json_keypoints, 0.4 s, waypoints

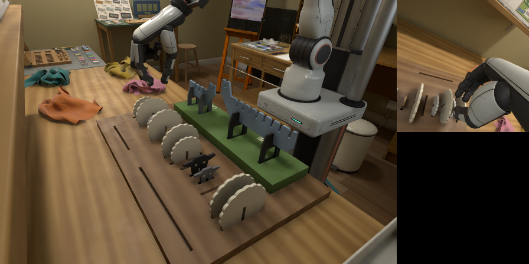R 654 -65 168, -2 1 -100, 93 -37 -2, 19, tips 21 46 177, 34 86 178, 9 86 178, -14 57 93, -30 56 84. Camera 912 583 405, -45 -72 -52, -86 52 3
{"arm": {"points": [656.9, -66.3, 288.0, 636.0, -57.9, 168.5, 672.7, -72.4, 167.5], "thumb": [20.8, 45.7, 176.8], "index": [33.8, 86.5, 178.2], "middle": [9.1, 86.5, 177.9], "ring": [-13.7, 56.9, 93.3], "little": [-30.3, 55.6, 84.5]}}

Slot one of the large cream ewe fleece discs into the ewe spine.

{"arm": {"points": [671.4, -72.9, 273.9, 651.7, -67.7, 154.0, 691.0, -69.6, 153.9], "thumb": [20.9, 45.4, 176.8], "middle": [9.1, 86.2, 178.0], "ring": [-13.8, 57.6, 92.7], "little": [-30.1, 55.6, 84.6]}}
